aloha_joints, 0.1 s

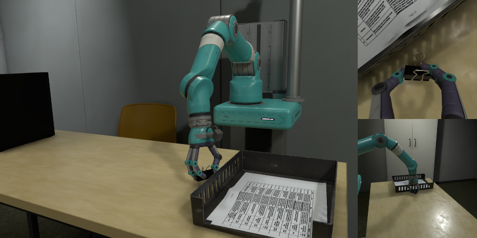R joints -1 62 75 4 42 9, 572 41 33, 14 16 -98, 85 -52 3, 30, tips 0 -25 121, 10 13 121, -10 26 124. Torso joints 539. Camera 1266 348 323, -86 -47 -18, -48 88 -3
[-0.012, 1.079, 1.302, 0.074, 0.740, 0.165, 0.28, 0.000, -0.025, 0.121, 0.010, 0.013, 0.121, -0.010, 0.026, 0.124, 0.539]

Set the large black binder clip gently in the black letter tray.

[-0.012, 1.023, 1.317, 0.047, 0.788, 0.169, 0.14, 0.000, -0.017, 0.120, 0.010, 0.013, 0.121, -0.010, 0.011, 0.120, 0.539]
